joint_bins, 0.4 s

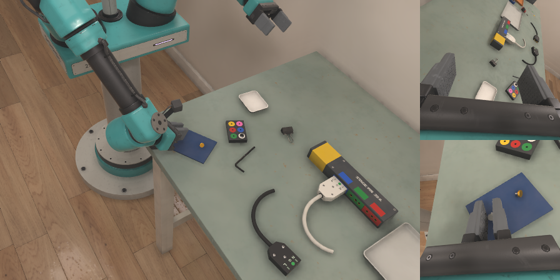R joints 0 52 91 48 55 50, 609 -79 48, -10 84 -53, 99 11 0, 12. L joints -5 18 142 22 -57 171, 523 298 224, 94 13 -31, 23 -92 32, 94. Camera 1218 -465 869, -50 41 -76, 55 83 9

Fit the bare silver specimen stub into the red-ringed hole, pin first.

126 127 128 125 127 132 25 128 128 128 128 128 128 255
